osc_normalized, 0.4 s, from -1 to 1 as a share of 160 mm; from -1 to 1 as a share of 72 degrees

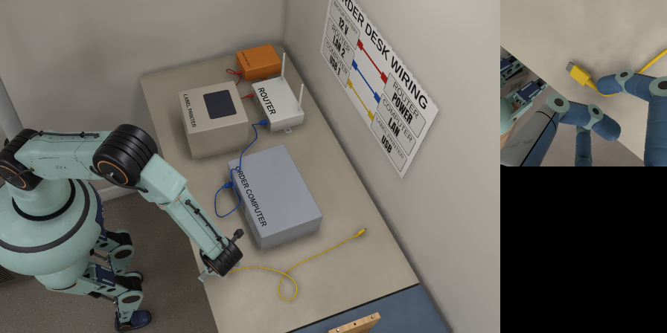R 373 -283 31, -2 36 -93, 6 -93 -36, 35, tips 0 28 100, 21 12 132, -21 12 132. Base. Camera 285 -809 1308, 19 52 -83, 94 -33 1

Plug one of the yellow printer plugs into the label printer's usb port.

[0.012, 0.022, -0.115, -0.013, 0.002, 0.011, 0.51, 0.000, 0.002, 0.007, 0.000, 0.000, 0.000, 0.000, 0.000, 0.000, 0.000, 0.000, 0.000]
